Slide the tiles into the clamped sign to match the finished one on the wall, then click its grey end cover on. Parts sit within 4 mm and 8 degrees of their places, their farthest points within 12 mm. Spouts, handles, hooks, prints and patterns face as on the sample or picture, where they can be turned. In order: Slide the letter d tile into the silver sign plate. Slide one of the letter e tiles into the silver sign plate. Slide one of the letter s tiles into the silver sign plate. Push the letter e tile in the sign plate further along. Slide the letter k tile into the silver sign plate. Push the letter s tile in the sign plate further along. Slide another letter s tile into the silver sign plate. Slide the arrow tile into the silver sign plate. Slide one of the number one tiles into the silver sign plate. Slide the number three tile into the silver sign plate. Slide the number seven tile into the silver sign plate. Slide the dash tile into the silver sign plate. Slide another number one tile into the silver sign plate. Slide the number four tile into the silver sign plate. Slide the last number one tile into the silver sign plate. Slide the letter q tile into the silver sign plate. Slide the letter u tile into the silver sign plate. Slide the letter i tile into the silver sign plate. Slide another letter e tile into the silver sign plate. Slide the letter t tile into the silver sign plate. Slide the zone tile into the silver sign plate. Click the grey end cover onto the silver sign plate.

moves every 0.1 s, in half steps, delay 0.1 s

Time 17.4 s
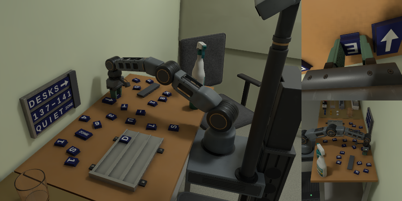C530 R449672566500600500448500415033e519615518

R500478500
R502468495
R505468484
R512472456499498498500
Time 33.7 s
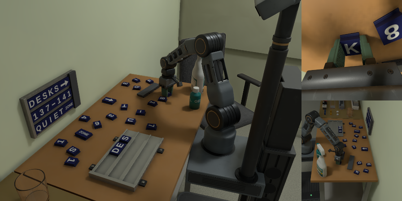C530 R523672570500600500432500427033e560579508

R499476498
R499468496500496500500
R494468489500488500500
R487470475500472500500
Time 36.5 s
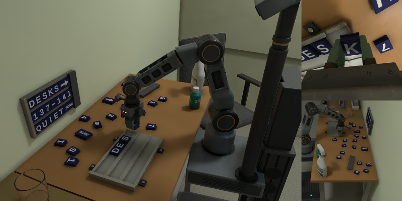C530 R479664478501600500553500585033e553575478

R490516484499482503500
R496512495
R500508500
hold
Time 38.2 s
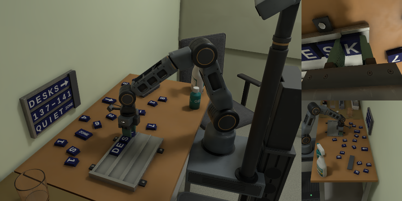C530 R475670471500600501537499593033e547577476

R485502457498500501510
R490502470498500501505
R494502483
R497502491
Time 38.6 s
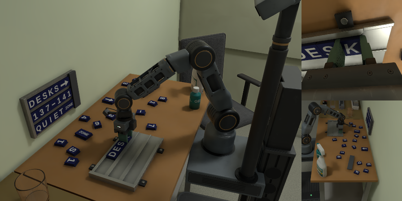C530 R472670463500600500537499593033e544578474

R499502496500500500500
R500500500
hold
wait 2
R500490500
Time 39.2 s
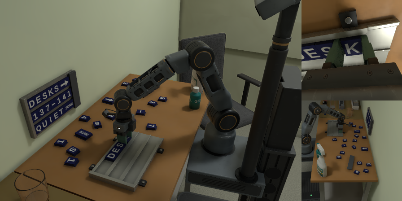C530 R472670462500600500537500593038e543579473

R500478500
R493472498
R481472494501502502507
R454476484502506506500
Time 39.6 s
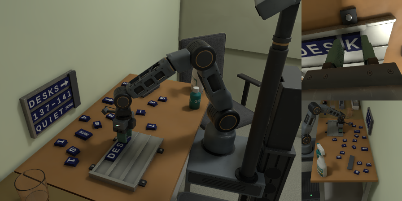C530 R471666462500600500537500593038e545578473

R426480477503508508500
R396488468503510509500
R377496462505512513500
R372500460507514514500
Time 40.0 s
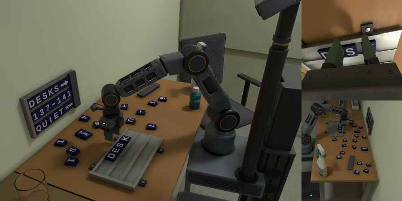C530 R456662457495600502543500590044e536583471

R374502461507514514500
R391504466506510513500
R410510472506508511500
R444512483503506508500
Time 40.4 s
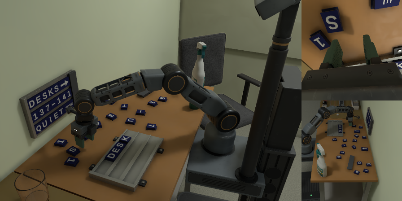C530 R429662449486599509551499586045e517601464

R471514491
R489508498
R496506499501500502500
hold
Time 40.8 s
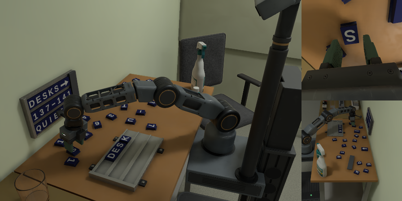C530 R421664447484598510553500585045e510611462

hold
hold
R498504501
R497508503
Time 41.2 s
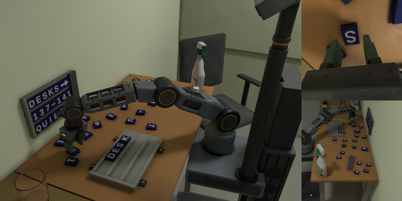C530 R420665447483598511553500585045e511611462

R493514504
R491518505
R491522503
R491522505500500500479
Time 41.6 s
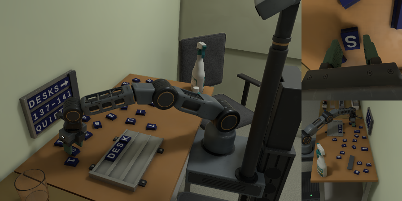C530 R419668447483598511553500585045e509613462

R495516504
R498506501
R500502500
hold
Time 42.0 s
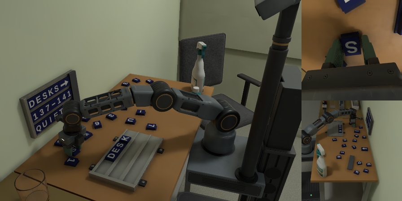C530 R418671448483598511553500585035e508616462

hold
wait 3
R500490500
R500478500
R503468501500504500500
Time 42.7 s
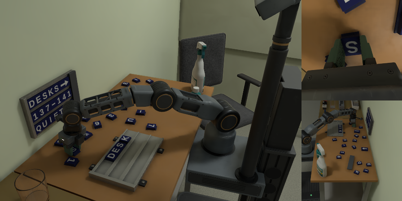C530 R418670448483598511553500585033e508616462

R508468504500512500500
R520472510500528500500
R533478516500546500500
R544486523499564498500
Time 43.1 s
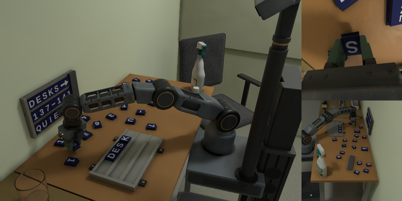C530 R420664449484598512562500578033e510612462

R551494527499576498500
R556500527500580500500
R558500527500582500500
R558500527499582498500
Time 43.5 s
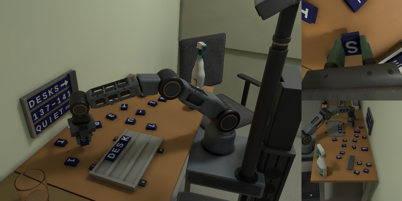C530 R431662454492598518593501536033e516602464

R558500527499582498500
R558498527499582498500
R557498525499582498500
R555500525499582498500
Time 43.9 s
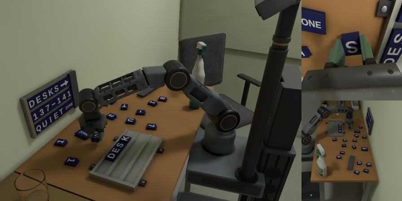C530 R444662460505598519597500475033e522595467

R555500525499582498500
R557498525500582500500
R557498523500582500500
R555500523499582498500
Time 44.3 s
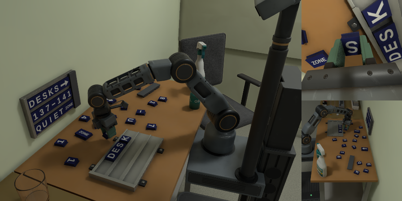C530 R456662465515598513564500423033e528588471

R553500524499582498500
R555498523499582498500
R552500522500580500500
R545506520500568500500
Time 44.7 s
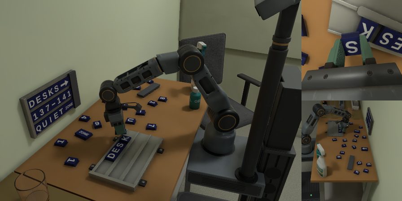C530 R469662470520598501507500400033e536582475

R535510515499554498500
R522514509499536498500
R510516505500518500500
R503512503
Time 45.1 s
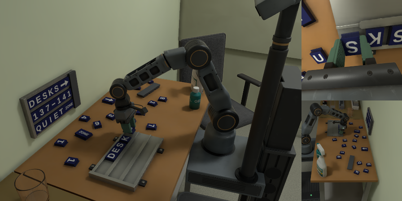C530 R477664473519598493465500406033e543579478

R501508502
hold
hold
hold
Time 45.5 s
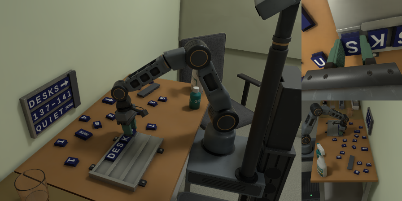C530 R477666474518598493463500407033e542579478

R499502498
R499506498
R502508499
R502508499
R500508500
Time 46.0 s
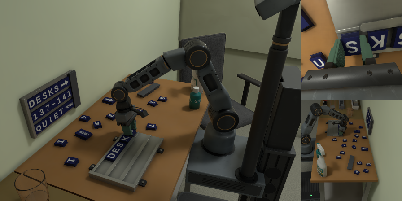C530 R477668474518598493463500407033e542579478

R497506499
R499504496
R496502489
R492502475
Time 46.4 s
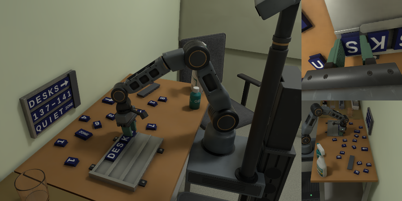C530 R477669473519598493463500407033e541579478

R485502463
R482502455
R483502457500500500510
R490502470500500500505
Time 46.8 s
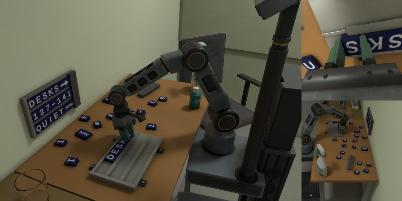C530 R474669466519598493463500407033e539581476

R494502483
R497502492
hold
hold
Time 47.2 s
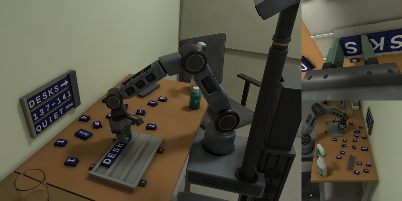C530 R472669462519598493463501407038e537582474

hold
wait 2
R500490500
R500480500498500501500
R498474507
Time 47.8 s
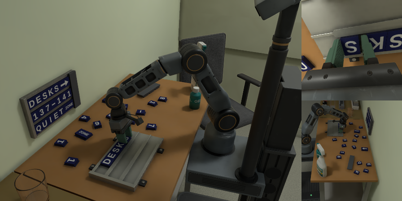C530 R472668462519598493463500407038e538582474

R494472519500500500516
R485476543501502502500
R476482572502502506500
R466492598503502508500
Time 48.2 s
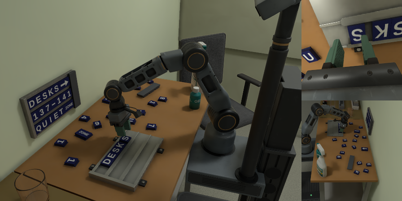C530 R470662469517598492462499407038e539581476

R460500617504504507500
R456502625504504507500
R459502626504504507500
R459502626504502507500
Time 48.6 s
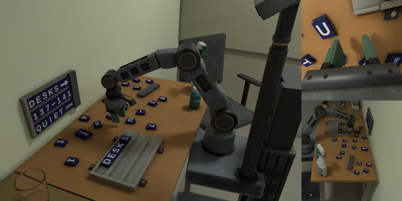C530 R461662494512599494460500408046e535583484

R457502627504502507500
R456502625505504509500
R458502624505504509500
R459504626505504509500
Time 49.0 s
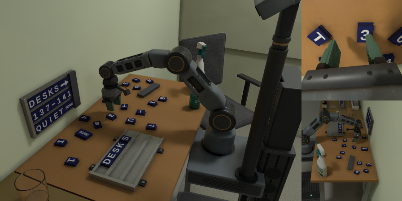C530 R452662521506600497458500409054e527591495

R459506622503502508500
R464508605503502508500
R470512584504502505500
R480514553503502503500
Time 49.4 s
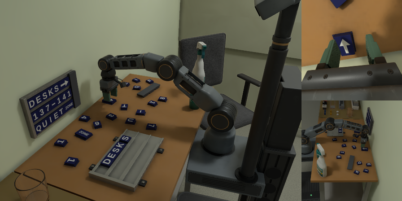C530 R444663546501600499456499410054e520604507

R489514525
R496508508
R499506503
hold
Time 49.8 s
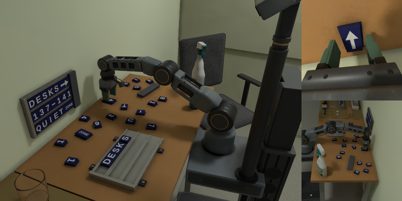C530 R442665551500600500455500410054e516612511

hold
hold
R499504498
R499510498501498502500
R497518499
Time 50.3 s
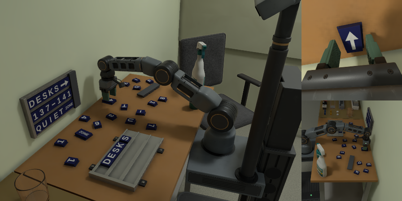C530 R442666551500600500456500410054e516612511

R498522501500498500476
R498518501
R500508500
R500502500
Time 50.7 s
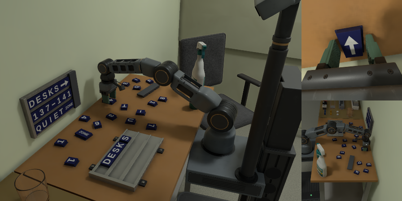C530 R442670551500600500457500410051e516613511

hold
hold
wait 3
R500490500
R502478499
